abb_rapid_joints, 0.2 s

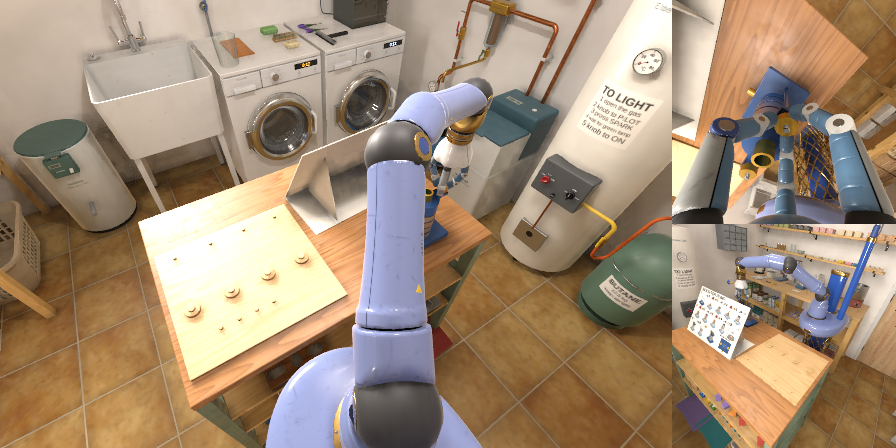R joints 26 56 -50 62 42 78 104, 445 -445 165, 1 1 -100, -100 -9 -1, 22, tips 0 -17 145, 21 3 146, -15 13 146. Torso joints 592. Base. Head -29 49. Camera 9 113 753, 58 -32 -75, -48 -88 0
MoveAbsJ [26.1,56.3,-50.1,62.3,41.6,78.2,104.4], vmax, fine, tool0;
g_MoveTo 22.3;
Set_thumb [0.0,-16.7,145.3];
Set_index [20.6,3.3,146.4];
Set_middle [-15.1,13.1,146.5];
Set_torso [591.5];
Set_base [0.0,0.0,0.0];
Set_head [-28.6,48.7];

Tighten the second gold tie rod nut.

MoveAbsJ [26.0,56.2,-50.2,62.9,41.7,77.8,104.5], vmax, fine, tool0;
g_MoveTo 23.5;
Set_thumb [0.0,-17.5,144.7];
Set_index [20.4,6.0,145.6];
Set_middle [-16.7,14.0,146.5];
